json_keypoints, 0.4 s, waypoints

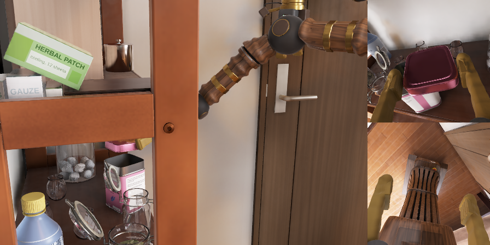R 428 45 333, 0 0 -100, 0 -100 0, 100. L 626 494 143, 24 93 -26, 96 -27 -6, 80. Camera -39 1127 429, 60 -76 -26, -78 -62 0
{"right": {"points": [428.4, 45.6, 452.5, 428.2, 105.3, 332.4, 428.3, -14.7, 332.6]}, "left": {"points": [597.2, 381.9, 174.5, 674.5, 480.7, 140.2, 578.1, 507.4, 146.2]}}

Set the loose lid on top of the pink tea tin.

{"right": {"points": [428.4, 45.4, 452.5, 428.4, 105.2, 332.4, 428.5, -14.8, 332.6]}, "left": {"points": [580.2, 411.6, 168.1, 636.6, 522.7, 137.3, 546.6, 533.3, 145.1]}}
